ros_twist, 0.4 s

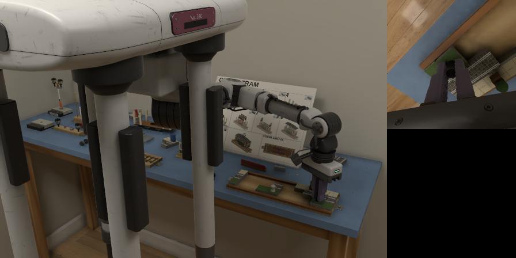R 487 -332 45, 1 0 -100, 50 87 0, 12. Base. Camera -561 -545 655, 79 49 -36, 52 -86 -2

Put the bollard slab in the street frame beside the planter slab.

twist: {linear: {x: -0.001, y: 0.000, z: -0.015}, angular: {x: 0.00, y: 0.00, z: 0.00}}
gripper: {position: 0.000}
cmd_vel: {linear: {x: 0.000, y: 0.000}, angular: {z: 0.000}}
